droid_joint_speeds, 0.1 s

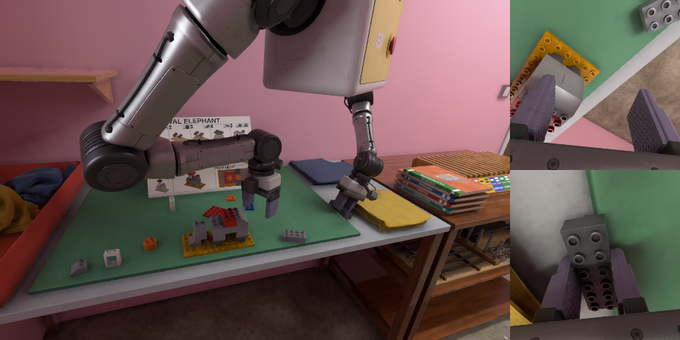R joints 9 60 -119 114 -50 -49 -7, -19 -258 26, 26 34 -90, 56 71 43, 31. L joints 40 24 -115 130 27 -91 18, 129 63 125, 0 0 -100, -99 13 0, 71. Torso joints 519. Base. Camera -194 586 486, 51 -77 -38, -83 -56 4

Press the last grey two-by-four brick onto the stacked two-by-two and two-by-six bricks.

[0.00, -0.01, 0.00, -0.03, 0.00, 0.01, 0.01, 1.00, -0.62, -0.25, 0.14, -0.34, -0.41, -0.18, 0.94, 0.24, 0.008, 0.000, 0.000, 0.00]
